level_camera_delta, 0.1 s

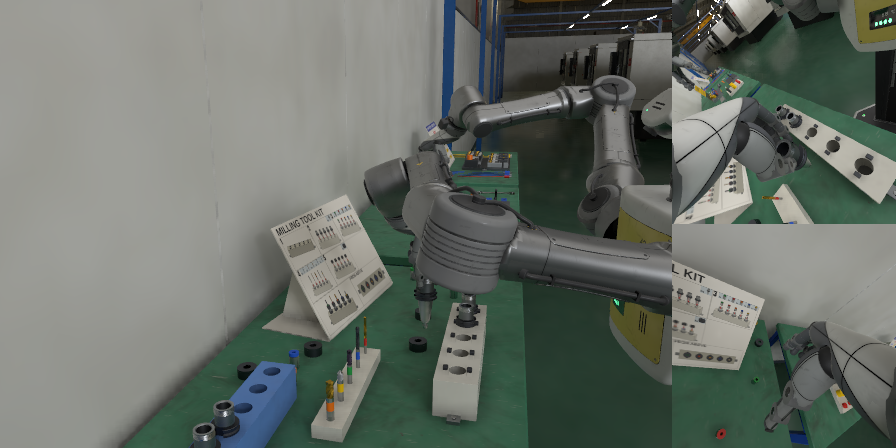R 260 297 1611, 1 100 0, -59 1 80, 104, tips 9 -10 133, 25 112 135, 7 113 135, -11 113 131. L 167 401 1091, 0 100 0, -62 0 -79, 23, tips 15 -31 134, 26 -70 135, 6 -71 136, -11 -47 60. Base. Camera 627, -1 25 97, 100 2 0

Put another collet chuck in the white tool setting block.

R500500500 L547506527500519500485t500480494i498510497m500511495r500501500
